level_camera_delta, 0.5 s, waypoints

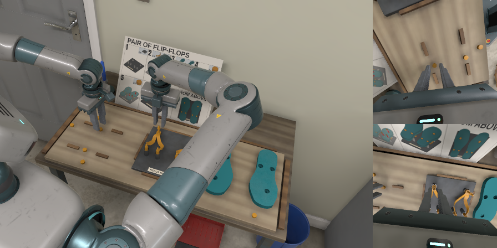R -28 865 809, 0 100 2, 96 1 -29, 20. L -264 922 833, 0 100 0, -45 0 -89, 30. Base. Camera 978, 6 73 68, 100 -9 0

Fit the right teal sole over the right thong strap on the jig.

R599495450499493500579 L500500499 B500500500
